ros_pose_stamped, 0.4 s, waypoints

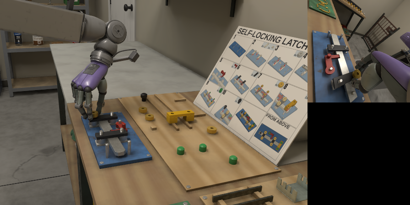R 259 550 46, 0 0 -100, 24 -97 0, 30, tips 15 25 122, 24 70 123, 6 70 123, -8 31 78, -18 32 70. Base. Camera 920 86 376, -64 68 -35, 72 69 3
pose: {position: {x: 0.2586, y: 0.5496, z: 0.0458}, orientation: {x: -0.992, y: -0.122, z: 0.001, w: 0.000}}
gripper: {position: 0.0298}
thumb: {thumb_x: 0.0150, thumb_y: 0.0251, thumb_z: 0.1215}
index: {index_x: 0.0236, index_y: 0.0698, index_z: 0.1230}
middle: {middle_x: 0.0062, middle_y: 0.0700, middle_z: 0.1230}
ring: {ring_x: -0.0084, ring_y: 0.0314, ring_z: 0.0782}
little: {little_x: -0.0182, little_y: 0.0325, little_z: 0.0703}
base: {forward: 0.0000, left: 0.0000, turn_left: 0.000}

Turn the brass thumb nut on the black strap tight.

pose: {position: {x: 0.2581, y: 0.5501, z: 0.0459}, orientation: {x: -0.856, y: -0.517, z: -0.002, w: 0.001}}
gripper: {position: 0.0291}
thumb: {thumb_x: 0.0154, thumb_y: 0.0255, thumb_z: 0.1215}
index: {index_x: 0.0228, index_y: 0.0694, index_z: 0.1227}
middle: {middle_x: 0.0061, middle_y: 0.0700, middle_z: 0.1230}
ring: {ring_x: -0.0087, ring_y: 0.0315, ring_z: 0.0782}
little: {little_x: -0.0179, little_y: 0.0327, little_z: 0.0709}
base: {forward: 0.0004, left: -0.0004, turn_left: -0.001}
